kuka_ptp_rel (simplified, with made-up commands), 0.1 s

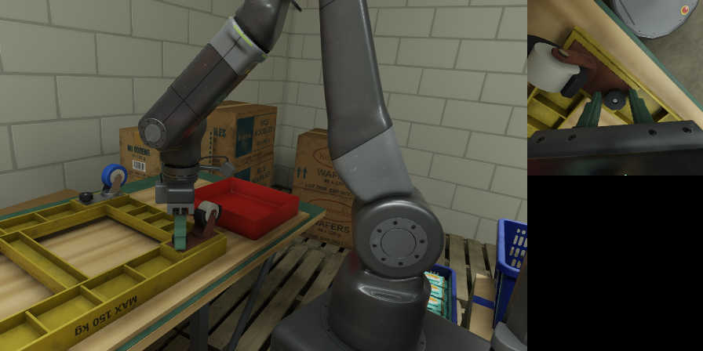R joints -33 29 109 0 42 155, 407 144 80, 0 0 -100, -85 53 0, 40. Torso joints 464. Base. Camera -125 479 413, 66 -69 -30, -70 -71 8

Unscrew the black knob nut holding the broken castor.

PTP_REL {A1 0.05, A2 0.01, A3 -0.09, A4 0.00, A5 0.08, A6 -0.05}
GRIP(0.0)
